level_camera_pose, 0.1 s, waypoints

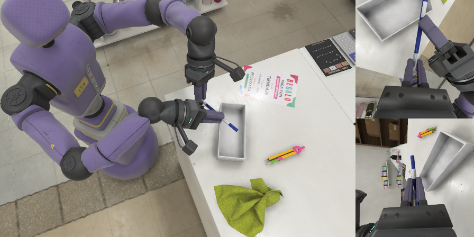R 75 577 249, 92 39 4, -35 87 -35, 7. L 31 572 310, 0 89 -45, -64 -34 -69, 8. Camera 693, -5 92 40, 100 5 0
R519644312592539504465587465007 L508643327500589455436466431008

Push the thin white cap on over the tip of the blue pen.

R518644314591541507464586465000 L507643328501589454435466432000
